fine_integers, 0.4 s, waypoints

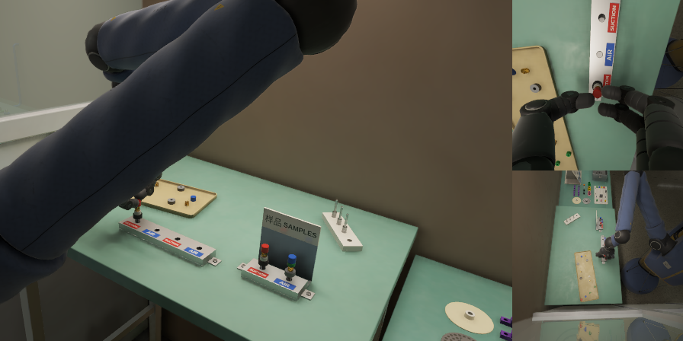R 465 -486 67, 0 0 -100, -69 73 0, 7, tips 0 -16 159, 15 15 161, -15 12 159. Base. Camera -394 -479 501, 88 -30 -37, -28 -95 9
46545,-48571,6732,-11601,29140,-6,674,0,-1605,15861,1517,1482,16052,-1517,1158,15895,0,0,0

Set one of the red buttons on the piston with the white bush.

46482,-48528,7556,-11596,29131,-5,1309,0,-1810,15853,1517,1676,16038,-1517,1582,15893,3,-4,-1
